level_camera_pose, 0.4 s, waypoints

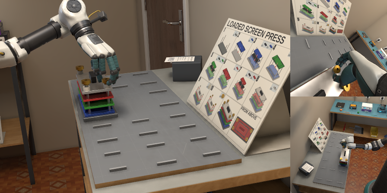R -139 335 1185, 0 100 0, 74 0 -68, 32, tips 15 23 124, 23 70 125, 6 70 125, -10 40 65, -21 40 59. Base. Camera 1327, -2 32 95, 100 7 0
R465584546500600500574500432032t500500500i500500500m500500500r500500500l500500500 B500500500

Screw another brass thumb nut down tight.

R465584546500600500600500508032t499500500i500499500l500499501
